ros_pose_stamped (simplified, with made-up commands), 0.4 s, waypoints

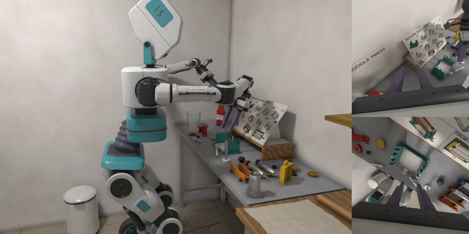R 465 -6 146, -34 4 -94, 44 -88 -19, 43. L 538 304 289, 60 -38 -70, -53 -85 0, 40. Base. Camera 0 -1262 536, 15 96 -24, 99 -15 -1
right_pose: {position: {x: 0.4653, y: -0.0065, z: 0.1459}, orientation: {x: -0.955, y: -0.240, z: 0.165, w: 0.060}}
right_gripper: {position: 0.0432}
left_pose: {position: {x: 0.5376, y: 0.3041, z: 0.2891}, orientation: {x: 0.888, y: -0.252, z: 0.370, w: 0.106}}
left_gripper: {position: 0.0400}
base: {forward: 0.0000, left: 0.0000, turn_left: 0.000}

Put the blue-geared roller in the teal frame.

right_pose: {position: {x: 0.5032, y: -0.0962, z: 0.1665}, orientation: {x: -0.845, y: -0.515, z: 0.019, w: 0.140}}
left_pose: {position: {x: 0.5326, y: 0.3127, z: 0.2932}, orientation: {x: 0.889, y: -0.252, z: 0.369, w: 0.105}}
